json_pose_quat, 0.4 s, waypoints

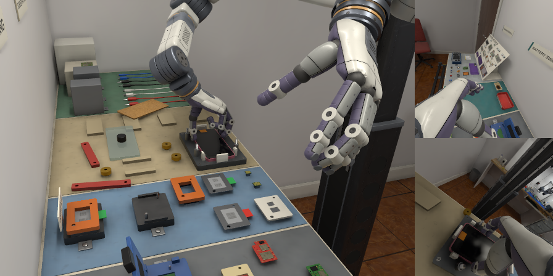R 345 -68 39, 0 0 -100, -100 5 0, 64, tips 14 7 125, 24 86 126, 7 86 125, -10 40 66, -21 40 59. L 447 428 306, 70 -12 -70, -3 -99 13, 96, tips 15 12 123, 21 -106 124, 4 -106 125, -13 -107 122, -28 -104 102. Base. Camera 674 749 480, -33 -83 -46, -93 36 3
{"right": {"position": [0.345, -0.068, 0.039], "rotation": [0.001, -0.687, 0.726, 0.000], "gripper": 0.064, "thumb": [0.014, 0.007, 0.125], "index": [0.024, 0.086, 0.126], "middle": [0.007, 0.086, 0.125], "ring": [-0.010, 0.040, 0.066], "little": [-0.021, 0.040, 0.059]}, "left": {"position": [0.447, 0.428, 0.306], "rotation": [0.067, 0.923, 0.011, 0.380], "gripper": 0.096, "thumb": [0.015, 0.012, 0.123], "index": [0.021, -0.106, 0.124], "middle": [0.004, -0.106, 0.125], "ring": [-0.013, -0.107, 0.122], "little": [-0.028, -0.104, 0.102]}, "base": [0.000, 0.000, 0.000]}

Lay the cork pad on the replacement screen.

{"right": {"position": [0.351, -0.081, 0.072], "rotation": [0.002, -0.672, 0.740, -0.001], "gripper": 0.085, "thumb": [0.015, -0.003, 0.125], "index": [0.024, 0.097, 0.126], "middle": [0.007, 0.096, 0.125]}}
